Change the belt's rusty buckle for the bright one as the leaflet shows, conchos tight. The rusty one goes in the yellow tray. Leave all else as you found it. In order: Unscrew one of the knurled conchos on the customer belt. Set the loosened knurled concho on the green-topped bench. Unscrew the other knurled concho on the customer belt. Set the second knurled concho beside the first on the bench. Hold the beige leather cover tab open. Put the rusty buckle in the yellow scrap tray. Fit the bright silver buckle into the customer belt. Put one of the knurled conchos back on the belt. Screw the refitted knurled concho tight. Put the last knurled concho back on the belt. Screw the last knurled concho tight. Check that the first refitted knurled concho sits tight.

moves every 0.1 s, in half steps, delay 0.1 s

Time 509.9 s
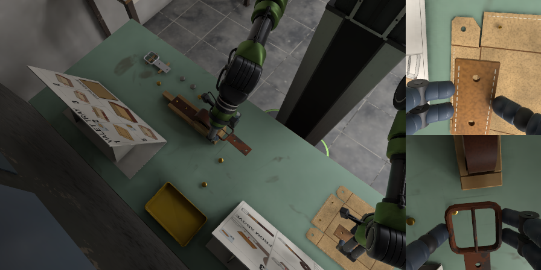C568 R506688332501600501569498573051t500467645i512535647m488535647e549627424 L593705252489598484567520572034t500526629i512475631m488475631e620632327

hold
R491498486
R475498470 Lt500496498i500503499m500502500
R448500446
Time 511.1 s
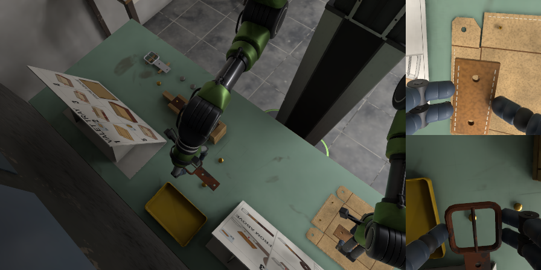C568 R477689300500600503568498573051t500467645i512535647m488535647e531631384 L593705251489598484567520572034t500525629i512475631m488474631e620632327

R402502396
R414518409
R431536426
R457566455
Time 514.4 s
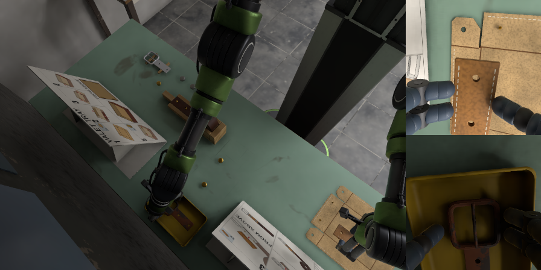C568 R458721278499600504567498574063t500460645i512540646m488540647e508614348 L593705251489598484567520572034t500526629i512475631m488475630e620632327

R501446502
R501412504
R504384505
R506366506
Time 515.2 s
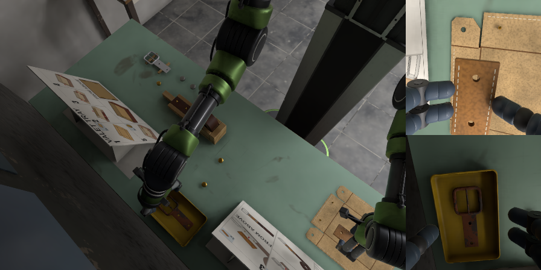C568 R462691282499600504567498574075t500453645i512546647m488546647e520626367 L593705251489598484567519572034t500526629i512475631m488475630e620632327

R588480605499500498500
R598492615
R600496616499502496500
R601498618
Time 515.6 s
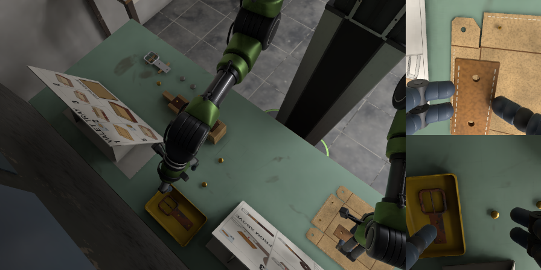C568 R477689299499600503567499574077t500452645i512547646m488546647e532632386 L593705251489598484567520572034t500526629i512475631m488475630e620632327

R598498617
R598498617499502498500
R596498615499502498500
R595498612
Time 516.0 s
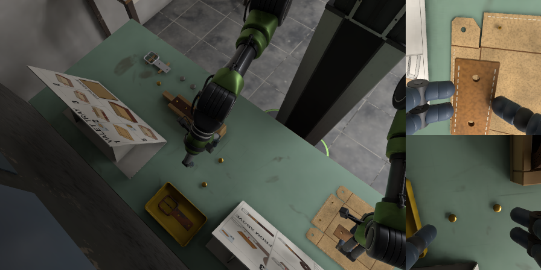C568 R493688318500600502568499573077t500452645i512547646m488546647e543631407 L593705251489598484567520572034t500526629i512475631m488475630e620632326

R581498597
R563498574499500498500
R539498548
hold
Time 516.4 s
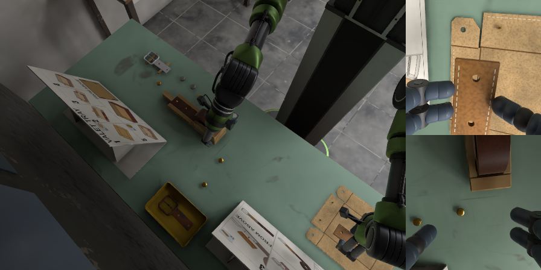C568 R505688331500600501568499573077t500452645i512547646m488546647e549627423 L593705251489598484567520572034t500526629i512475631m488475630e620632326

hold
hold
R503500501
hold
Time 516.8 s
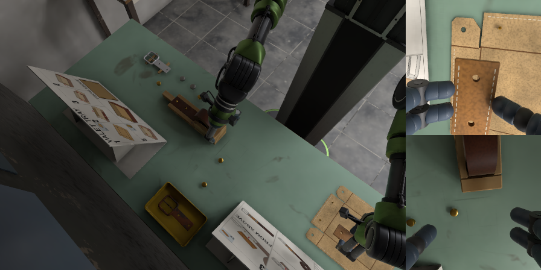C568 R506688332501600501568498573077t500452645i512547646m488546647e549627424 L593705251489598484567520572034t500526629i512475631m488475630e620632326

hold
B499496500
B497490500
B495482500
Li500504498m500502500 B493475500
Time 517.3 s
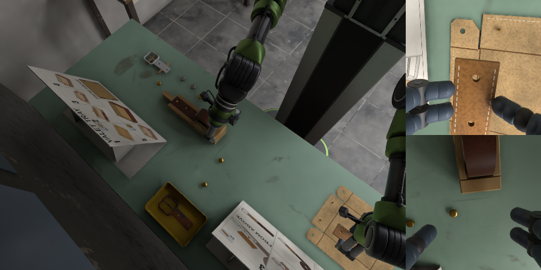C568 R505688334501600502568498573077t500452645i512547646m488546647e547627428 L592705253489598484566519572034t500526629i512475631m488475630e618632330

B491467500
B489460500
B487454500
B486449500
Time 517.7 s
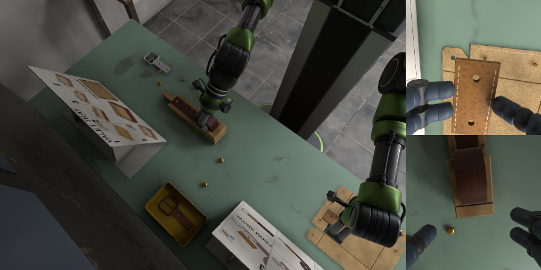C568 R497688347501600502568498573077t500452645i512547646m488546647e540627442 L585705266489598484567520572034t500526629i512475630m488474631e610632344

B485444501
B483439501
B482434500
B481431500
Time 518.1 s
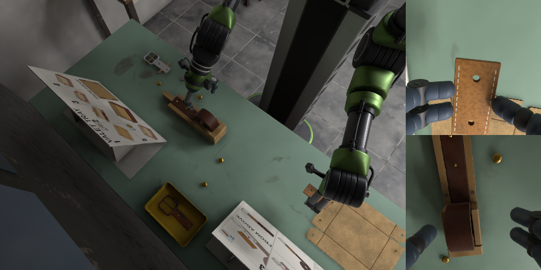C568 R485688368501600502568498573077t500452645i512547646m488546647e527627464 L573705287489598484566519572034t500526629i512475630m488474631e597632366

B481429500
B480428500
B480427500
B479426501
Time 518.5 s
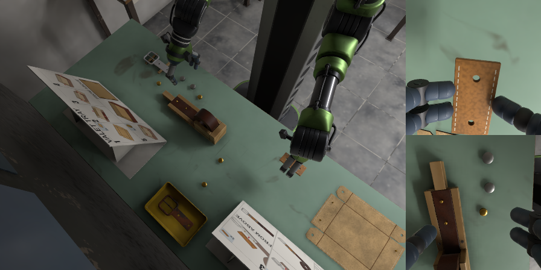C568 R470688395501600501568498573077t500452645i512547646m488546647e511627490 L557705314489598484566520572034t500526629i512475630m488474631e582632392

B480427501
B480429500
B481431500
B482434500
